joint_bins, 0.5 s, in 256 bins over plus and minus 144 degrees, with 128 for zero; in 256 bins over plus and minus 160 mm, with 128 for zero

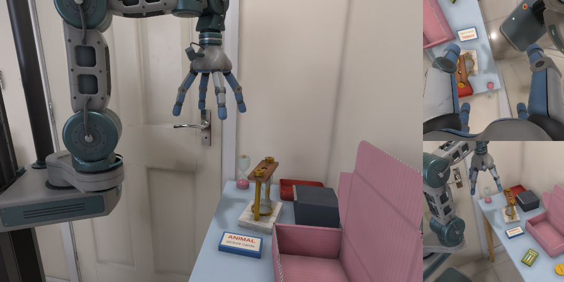R joints 59 -55 -5 95 -30 90 -63, 434 -123 320, 0 0 -100, 0 100 0, 160, tips 0 -93 158, 93 0 158, 0 93 158, -93 0 158. Torso joints 569. Base. Camera 234 -761 406, 29 92 -26, 95 -30 0

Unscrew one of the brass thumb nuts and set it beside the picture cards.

128 128 128 128 128 128 128 255 128 128 128 128 128 128 128 128 128 128 128 128 128 187 121 116
